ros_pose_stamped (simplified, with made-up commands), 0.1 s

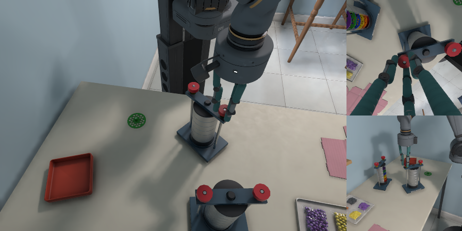R 454 -260 226, 0 0 -100, -81 -59 0, 29. Base. Camera 668 -539 657, -50 30 -81, 54 84 -2
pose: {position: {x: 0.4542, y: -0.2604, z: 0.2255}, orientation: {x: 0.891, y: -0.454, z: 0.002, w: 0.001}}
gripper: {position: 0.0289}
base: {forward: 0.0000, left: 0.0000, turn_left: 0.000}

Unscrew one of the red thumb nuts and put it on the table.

pose: {position: {x: 0.4541, y: -0.2607, z: 0.2254}, orientation: {x: 0.893, y: -0.449, z: 0.000, w: 0.005}}
gripper: {position: 0.0411}
base: {forward: 0.0001, left: 0.0001, turn_left: 0.000}
